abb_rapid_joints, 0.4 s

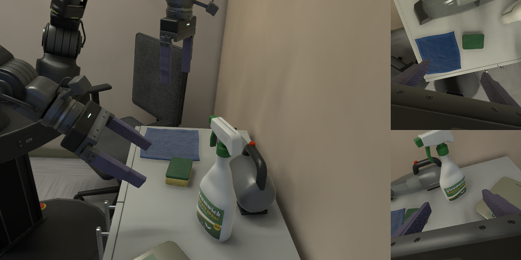R joints 42 11 41 130 -37 -7 -1, 583 -145 190, 74 36 -57, 43 -90 -1, 110. L joints -45 25 -36 83 -6 80 12, 516 134 279, 0 0 -100, 0 -100 0, 110. Torso joints 531. Camera 846 -559 539, -31 82 -49, 92 39 8
T_ROB_R: MoveAbsJ [41.7,10.9,41.0,130.2,-36.6,-7.3,-0.6], vmax, fine, tool0;
T_ROB_R: g_MoveTo 110.0;
T_ROB_L: MoveAbsJ [-44.7,24.7,-35.8,83.3,-5.6,80.2,12.2], vmax, fine, tool0;
T_ROB_L: g_MoveTo 110.0;
Set_torso [531.2];

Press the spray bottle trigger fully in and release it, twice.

T_ROB_R: MoveAbsJ [57.9,26.6,51.6,125.0,-66.0,-18.1,7.6], vmax, fine, tool0;
